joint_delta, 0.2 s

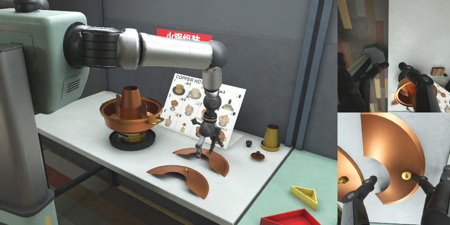R joints 82 51 -121 73 -56 10 134, 508 -437 39, -9 5 -99, 94 -34 -10, 78, tips 0 -48 145, 23 103 129, 0 48 147, -23 101 131. L joints 134 55 -135 118 -73 17 -51, 462 328 325, 1 0 -100, 96 -29 1, 21, tips 0 20 145, 23 -102 129, 0 -19 146, -23 -103 129. Torso joints 850. Base. Camera -651 -721 748, 85 34 -40, 37 -93 1

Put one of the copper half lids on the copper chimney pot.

R499498500495499503498499t500500500i500500500m500499500r500502498 L499500500500501499500501t500500500i500500500m500500499r500500500 B500500500
